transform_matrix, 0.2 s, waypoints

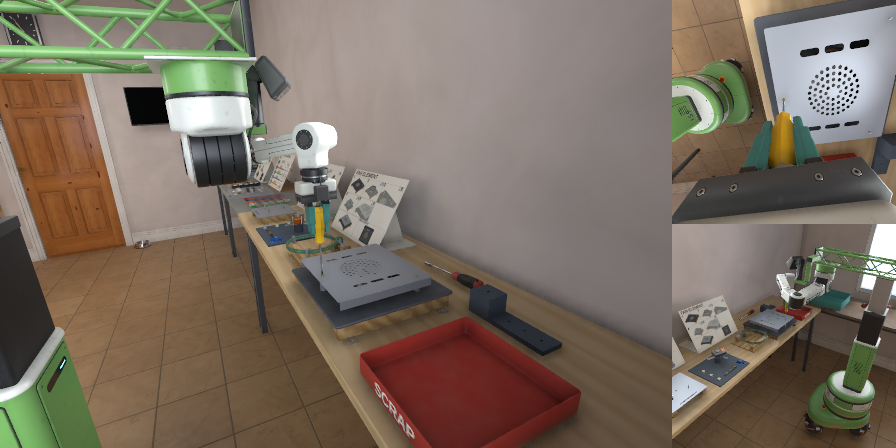R 556 103 224, 0 -1 -100, 100 5 0, 27. Base. Camera 290 -669 479, 36 89 -29, 92 -39 -5
matrix: -0.045 0.999 0.002 0.556 0.999 0.045 -0.013 0.103 -0.013 0.001 -1.000 0.224; gripper: 0.027
base: 0.000 0.000 0.000

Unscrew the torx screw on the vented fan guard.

matrix: 0.452 0.892 -0.005 0.556 0.892 -0.452 -0.012 0.103 -0.013 0.001 -1.000 0.225; gripper: 0.001
